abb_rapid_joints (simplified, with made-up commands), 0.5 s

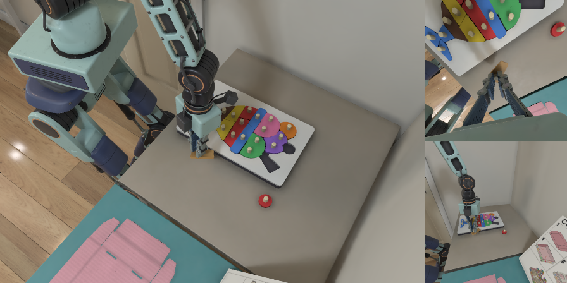R joints 24 33 7 127 -19 23 123, 381 -126 834, -3 -5 -100, 84 -55 0, 10. Torso joints 369. Base. Camera 563 -558 1634, -16 49 -86, 95 31 0
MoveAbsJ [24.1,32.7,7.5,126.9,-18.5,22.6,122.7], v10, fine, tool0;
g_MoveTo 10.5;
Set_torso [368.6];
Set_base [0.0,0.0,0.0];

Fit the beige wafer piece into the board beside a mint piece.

MoveAbsJ [30.0,38.7,20.0,116.5,-31.9,28.8,89.2], v150, fine, tool0;
g_MoveTo 0.0;
Set_base [-0.1,0.1,0.0];
